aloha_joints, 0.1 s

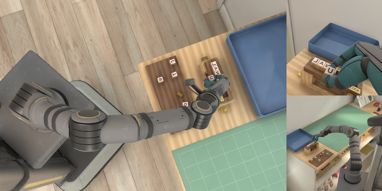R joints 80 46 39 82 21 36 -32, 485 -343 128, 25 44 -86, 87 -50 -1, 7, tips 13 25 104, 14 50 105, 6 38 52. Torso joints 521. Base. Camera 162 -346 1319, 11 11 -99, 66 -75 -1
[1.394, 0.811, 0.674, 1.431, 0.375, 0.622, -0.558, 0.08, 0.013, 0.025, 0.104, 0.014, 0.050, 0.105, 0.006, 0.038, 0.052, 0.521, 0.000, 0.000, 0.000]

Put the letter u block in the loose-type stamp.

[1.313, 0.931, 0.618, 1.205, 0.330, 0.717, -0.535, 0.00, 0.014, 0.036, 0.101, 0.015, 0.041, 0.102, 0.006, 0.037, 0.053, 0.521, 0.000, 0.000, 0.000]
